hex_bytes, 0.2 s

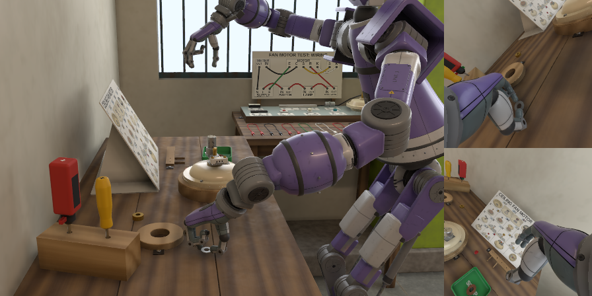R -62 176 1539, 0 100 0, -94 -1 -33, 62, tips 15 8 124, 24 85 125, 6 85 125, -10 40 66. L -31 506 887, -3 100 1, 90 3 -44, 9, tips 18 -29 107, 18 -63 108, 6 -44 66, -10 -41 59. Base. Camera 509, 0 29 96, 100 -1 0

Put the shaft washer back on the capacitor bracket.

8008008008008008005A38008008008008008008008008008008008008047FC784800800800EFF8008008008008008008007F3800800800800800800800
